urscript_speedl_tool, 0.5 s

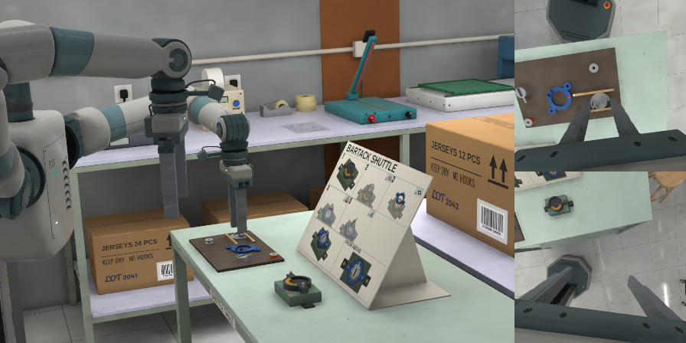R -168 404 1482, 0 100 0, -3 0 -100, 128. L -81 651 2115, 0 100 0, -34 0 94, 46. Base. Camera 694, -1 23 97, 100 5 0

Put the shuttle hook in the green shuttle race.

speedl(in_tool([0.000, 0.000, 0.000, 0.00, 0.00, 0.00]), a=5) # right
rq_move(0) # right
speedl(in_tool([0.000, 0.001, 0.016, 0.00, 0.00, 0.00]), a=5) # left
rq_move(164) # left
set_base([0.000, 0.000, 0.000])
